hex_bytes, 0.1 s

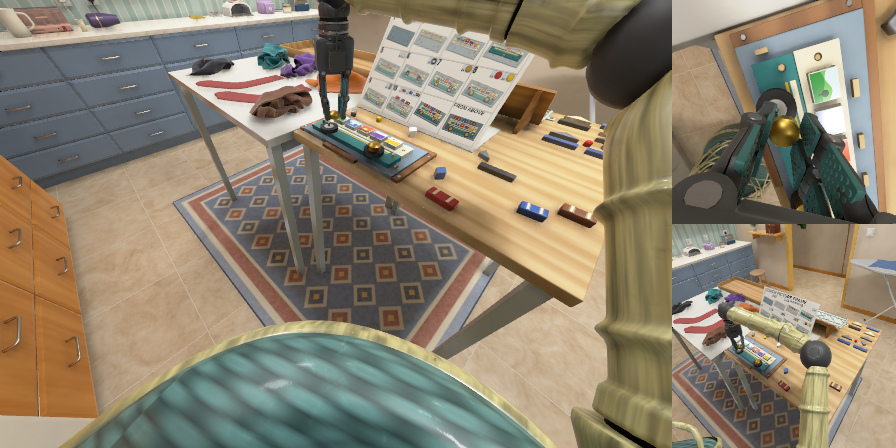R -4 234 613, 0 100 -1, 98 0 18, 27. Base. Camera 1135, 0 74 67, 100 0 0

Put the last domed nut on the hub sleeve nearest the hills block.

81A7D18288097FE7F1FF9800800800
